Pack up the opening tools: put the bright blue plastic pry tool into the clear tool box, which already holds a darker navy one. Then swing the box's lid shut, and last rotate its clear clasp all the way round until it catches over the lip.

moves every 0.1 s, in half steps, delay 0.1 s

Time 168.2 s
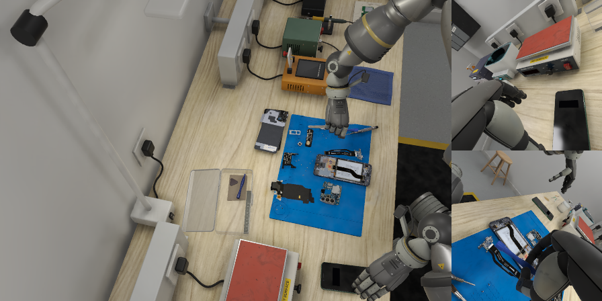C559 R559750409498600496492496400000t514533590i515551591m505537555r492533550l482533545e608648433 L565739305500600500586500551081t513510603i518411604m503411605r489410602l476412586e609718244

R430496455489534505500
R434496454490536506500
R434496455488536507500
R434496455488534507500
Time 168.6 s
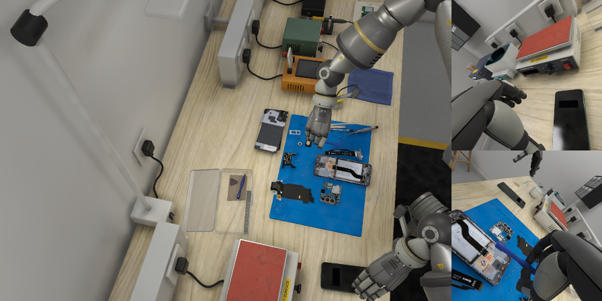C559 R544749399492599489467487406000t514533590i515551591m505538554r492534549l482534545e605653435 L565739305500600500586500551081t513510603i518411604m503411605r489410602l476412586e609718244

R432498454490534506500
R434496454490534506500
R434496455490534506500
R434496455490536506500
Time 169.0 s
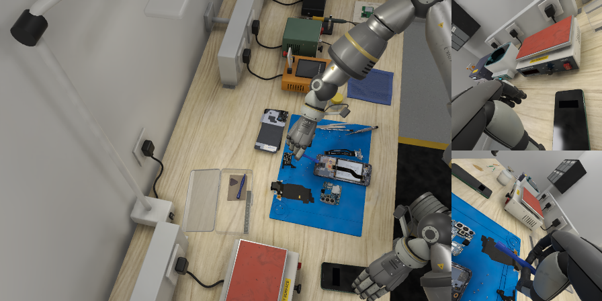C559 R529748389484598485445478419000t514533590i515551591m505538554r492534549l482534545e600659438 L565739305500600500586500551081t513510603i518411604m503411605r489410602l476412586e609718244

R434496454489536505500
R433496452489534505500
R428498451491534506500
R427500452494534502500
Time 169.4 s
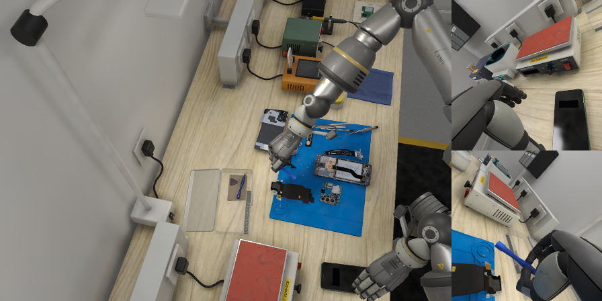C559 R516747380478596482429472436000t514533590i515551591m505538554r492534549l482534545e595666439 L565739305500600500586500551081t513510603i518411604m503411605r489410602l476412586e609718244

R426504450500530494500
R428508451503526490500e427522458
R434510455505522487500e431516453
R442510463508518484500e433486430
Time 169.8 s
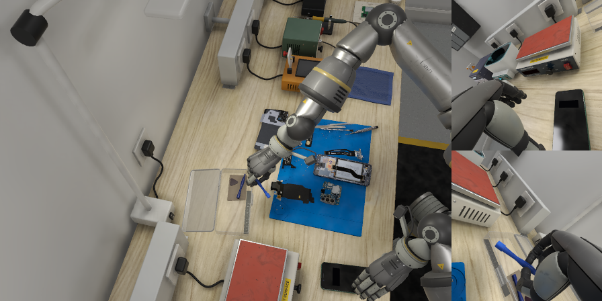C559 R498749369481597488414478454000t514533590i515551591m505538554r492534549l482534545e577673431 L565739305500600500586500551081t513510603i518411604m503411605r489410602l476412586e610717244

R448510463508514484500e436456405
R455512464507512484500e443454396
R457510470507510484500t501502500i501497498r499501499l500501499e453454390
R461508473507510486500e459472400
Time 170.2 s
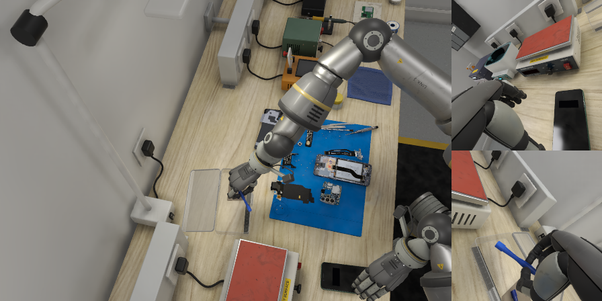C559 R489752362493600496408492462000t514533590i515551591m505538554r492534549l482534545e565663408 L565739305500600500586500551081t513510603i518411604m503411605r489410602l476412586e609717244

R463508474506510489500e468506442
R468508479504508490500e475526476
R480506489501504493500
hold
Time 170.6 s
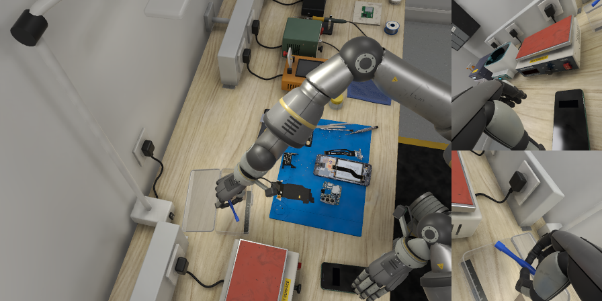C559 R482753357500600500406500467000t515532590i516550590m505538554r491535548l482535544e559666400 L565739305500600500586500551081t513510603i518411604m503411605r489410602l476412586e610717244

hold
hold
R500500500
hold
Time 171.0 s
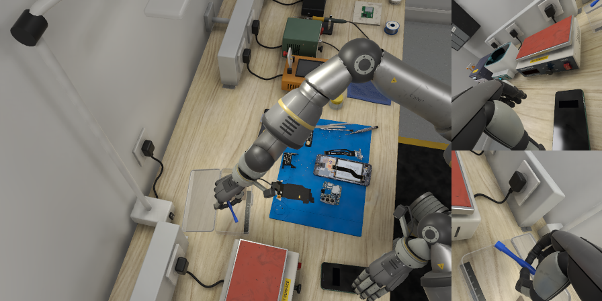C559 R482753357500600499406500467000t515532590i516550590m505538554r491535548l482535544e559666400 L565739305500600500586500551081t513510603i518411604m503411605r489410602l476412586e610717244

hold
hold
R500500500
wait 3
R503516501
R504532500e493514499
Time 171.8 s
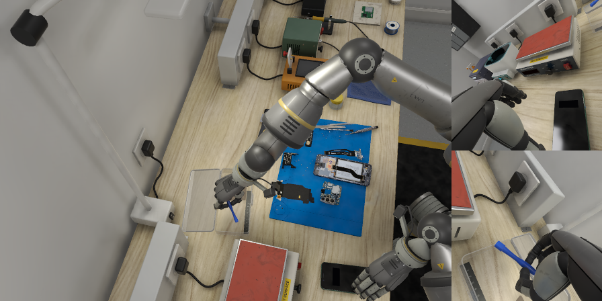C559 R483754357500600499406500467000t515532590i516550590m505538554r491535548l482535544e559666400 L565739305500600500586500551081t513510603i518411604m503411605r489410602l476412586e610717244

R506546500502498499500e487526499
R506552500502496499500t501504498i500498500e486532502
R504544500e489532505
R503536501e491528506
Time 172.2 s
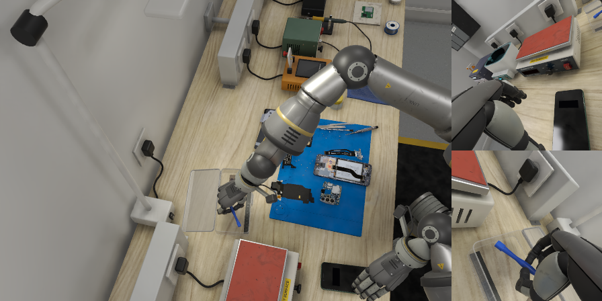C559 R484765358501600501406501465000t515533590i515551591m505538554r491535548l482535544e556672400 L565739305500600500586500551081t513510603i518411604m503411605r489410602l476412586e609718244

R500526500e494518500
R500522500t500502499e493512492
R500514500t500501500i500499500e495506493
Rt500499500i500501500
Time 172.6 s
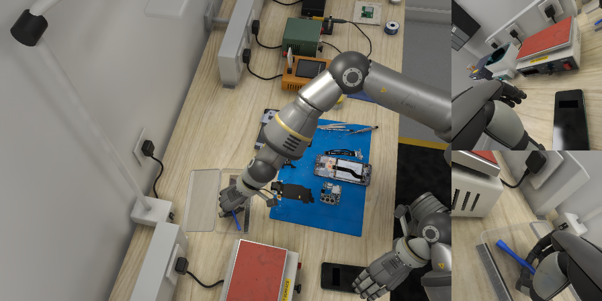C559 R484769358500600501406501465000t515533590i515551591m505538554r491535548l482535544e555674400 L565739305500600500586500551081t513510603i518411604m503411605r489410602l476412586e610717244

hold
Rt500499500i500501500
Rt500499500i500501500
Rt500497500i500503500
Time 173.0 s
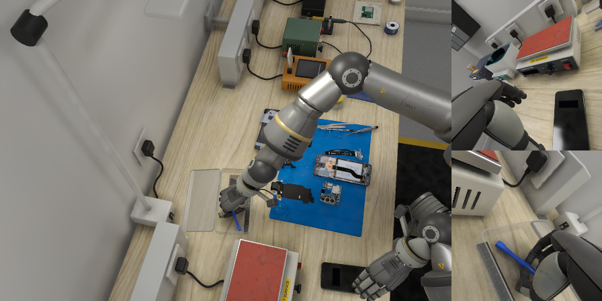C559 R484769358500600500406500465001t515532590i515552592m505538554r491535548l482535544e555675400 L565739305500600500586500551081t513510603i518411604m503411605r489410602l476412586e610717244

hold
Rt500495500m500499503r500500502l500499502
Ri500499500m500500505r501498503
R500498500t500497500m500499506r500499505
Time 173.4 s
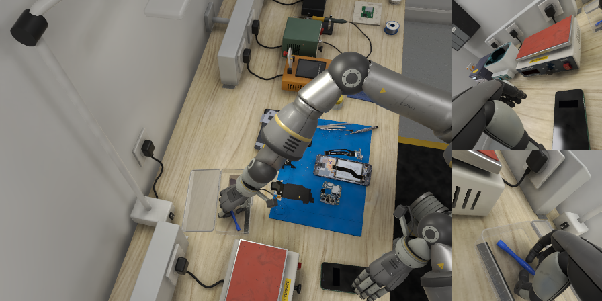C559 R484769358500600500406500465005t515528590i515555592m505537555r491535549l482535545e555675400 L565739305500600500586500551081t513510603i518411604m503411605r489410602l476412586e610717244

R500480500m500500505l501498503
R499460498500498500500t499499500m500500504r500500503l501499503
R498454494504488498500e512492523
R496458491507476495500r500500502e509516537
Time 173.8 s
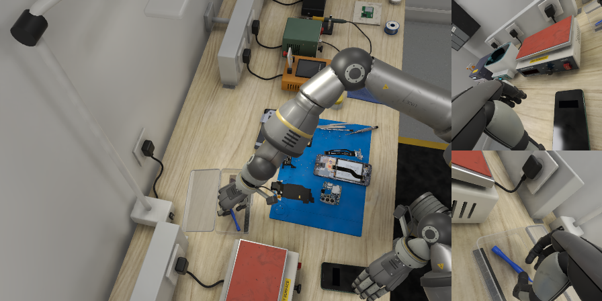C559 R484763357500600501407500463007t515526590i515554592m505537562r492534554l482533548e556672400 L565739305500600500586500551081t513510603i518411604m503411605r489410602l476412586e610717244

R493464488507464491500l500500502e503538540 Le497504499
R493472483511452489500e495552526
R494480481513442488500e486550502
R494486481514440488500e477540475
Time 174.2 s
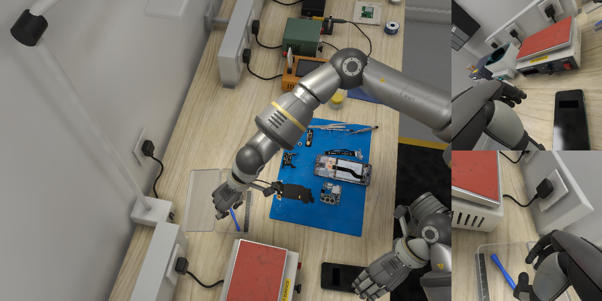C559 R483755354506599510426511434007t514526590i515554592m505537562r491534555l482533550e556682407 L565738305499600500586501551081t513510603i518411604m503411605r489410602l476412586e610717244

R491492478514440488500
R491488478514440488500
R495488483513448488500
R496492484508462493500
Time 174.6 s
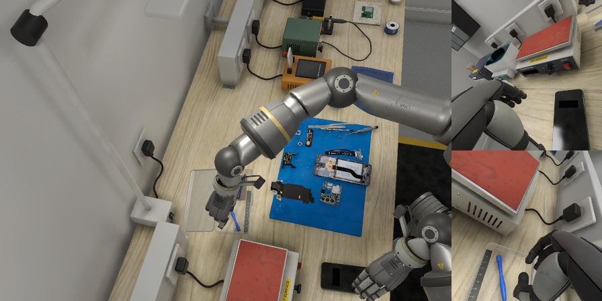C559 R481753350509597523461525411007t514526590i515554592m505537562r491534555l482533550e551687396 L565739305500600500586500551081t513510603i518411604m503411605r489410602l476412586e610717244

R496496491505476496500
R499498498
R502500499502498499500
hold
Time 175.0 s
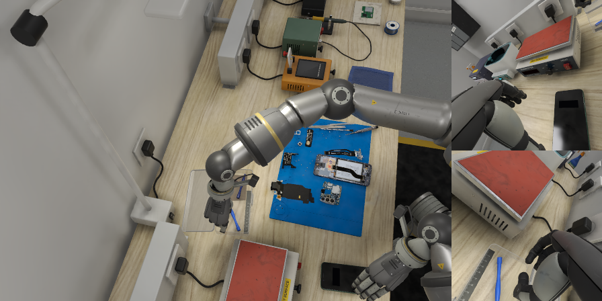C559 R481753349508596526471527408007t514526590i515554592m505537562r491534555l482533550e550688393 L565739305500600500586500551081t513510603i518411604m503411605r489410602l476412586e610717244

hold
R498500501
hold
Rt501498503i499503504
Rt501490510i498512511
Rt500479514i497525513
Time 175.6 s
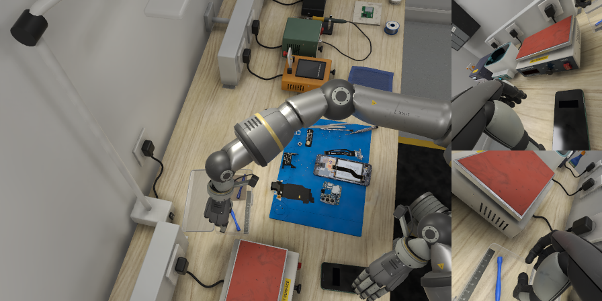C559 R481753349509596527471528408012t515523594i514558597m505537562r491534555l482533550e550688392 L565739305500600500586500551081t513510603i518411604m503411605r489410602l476412586e610717244

Rt500471511i498529508
Rt498473504i500523501
hold
hold
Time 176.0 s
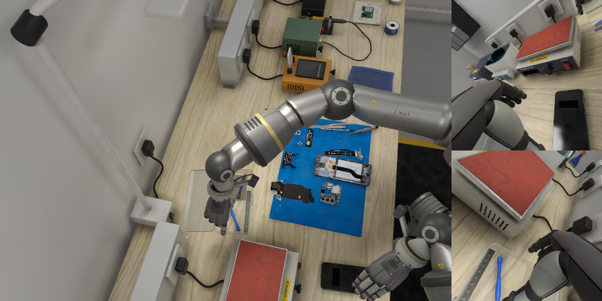C559 R481753349508596527471528408055t514494605i512588604m505537562r491534555l482533550e550688392 L565739305500600500586500551081t513510603i518411604m503411605r489410602l476412586e610717244

Rt499497499
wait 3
R500508494t500506501i500499500
R500516489t500509501i500495501
R500524489t500509501i500495501
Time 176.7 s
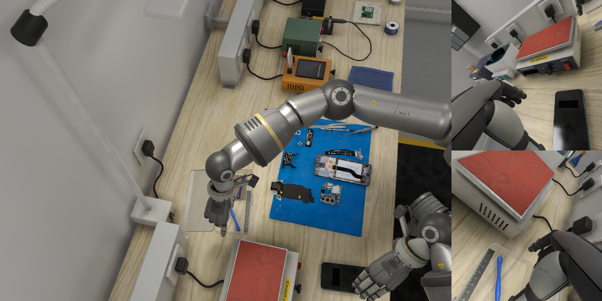C559 R481753349508596527471528408059t513490603i513587605m505537562r491534555l482533550e549689392 L565739305500600500586500551081t513510603i518411604m503411605r489410602l476412586e610717244

R499528492i500497500
R498528496t500503500i500500499
R500522500i500502498
R502512504i500503498
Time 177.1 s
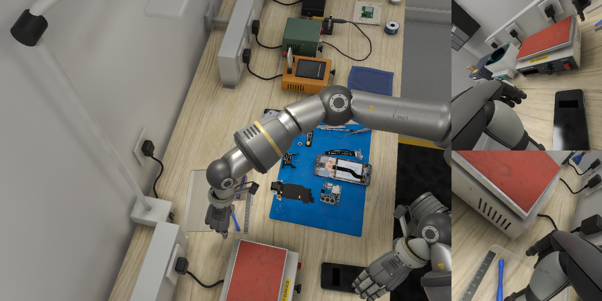C559 R481759347509596527471528408045t513499604i513578607m505537562r491534555l482533550e549691390 L565739305500600500586500551081t513510603i518411604m503411605r489410602l476412586e610717244

R501506508
R501502513t500501500
R502502514t499500500i500499500
R500500517
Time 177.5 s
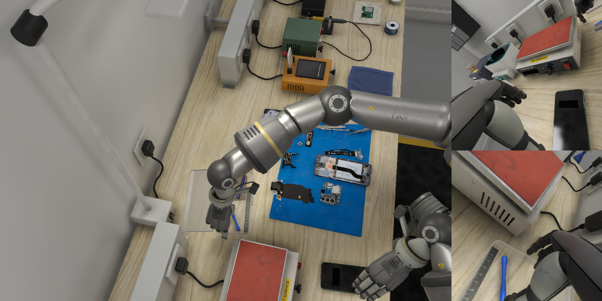C559 R481761349508596527471528408045t513500604i513580605m505537562r491534555l482533550e549692392 L565739305500600500586500551081t513510603i518411604m503411605r489410602l476412586e610717244

R502500521
R503500523
R502500521
R500500517i499498500
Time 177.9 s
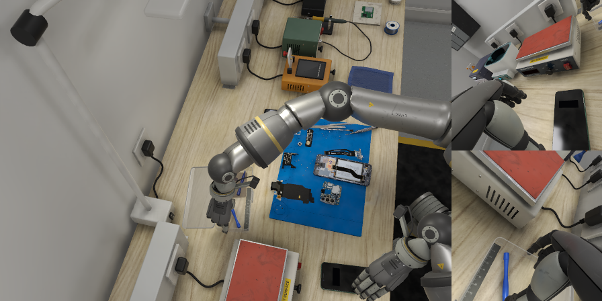C559 R481761353508596526471528408045t512500604i513580605m505537562r491534555l482533550e550692395 L565739305500600500586500551081t513510603i518411604m503411605r489410602l476412586e610717244

R501500513
R502500510
R500498506
hold
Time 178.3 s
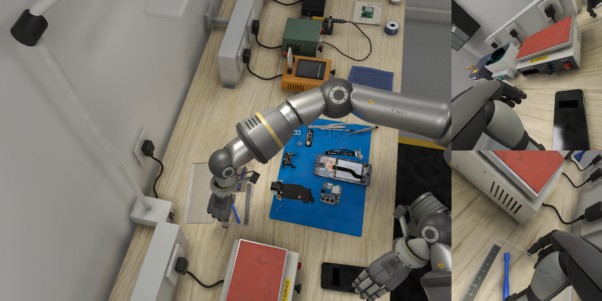C559 R481761356508596527471528408045t512500604i512579605m505537562r491534555l482533550e550692397 L565739305500600500586500551081t513510603i518411604m503411605r489410602l476412586e610717244

R500500500
Ri501500500
hold
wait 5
R499486498t501501500i500499500
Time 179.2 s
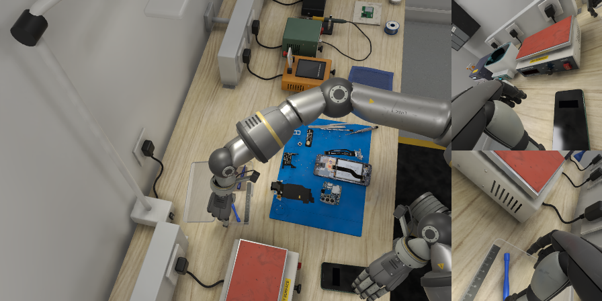C559 R481761356508596527471528408045t512500604i513578605m505537562r491534555l482533550e550692397 L565739305500600500586500551081t513510603i518411604m503411605r489410602l476412586e610717244

R498470494501496502500t501502500i500497500
R490468491509486511500t500506500i499494500
R482480488518476523500t500509500i500491500
R477490486521468530500t500511500i500489500
